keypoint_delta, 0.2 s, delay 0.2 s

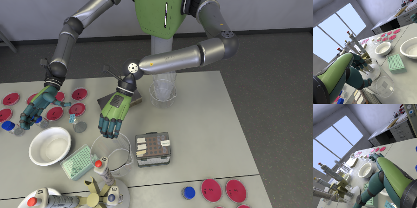R -398 555 272, 56 18 -81, -82 -1 -57, 96, tips 15 -36 106, 21 130 107, 4 131 108, -13 131 104, -30 123 85. L -156 545 231, -15 93 -33, 41 36 84, 43, tips 15 -18 124, 21 -75 126, 4 -76 125, -13 -76 122, -28 -78 109. Camera 783, 1 86 52, 100 -1 0

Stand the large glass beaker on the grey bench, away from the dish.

R500500500t499500501i500500500m500500500r500500500l499501498 L502523496499498496503502504t500500500i500500500m500501500r500500500l500500500
